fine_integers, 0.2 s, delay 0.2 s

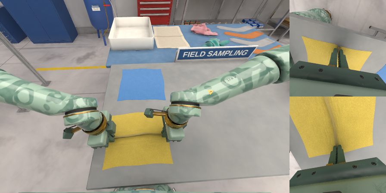R 330 -80 14, 0 12 -99, 100 7 1, 2. L 312 132 14, 2 -13 -99, 100 8 1, 6. Base. Head 0 52. Camera 160 0 469, 62 0 -78, 0 -100 0
32968,-8008,1428,-20824,-22370,-1347,208,31226,13171,1435,20677,22284,-1262,591,0,0,0,-4,8996

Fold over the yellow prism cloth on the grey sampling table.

33010,-8006,1440,-20817,-22363,-1340,51,31291,13167,1345,20668,22291,-1277,88,4,-1,-1,1,8995
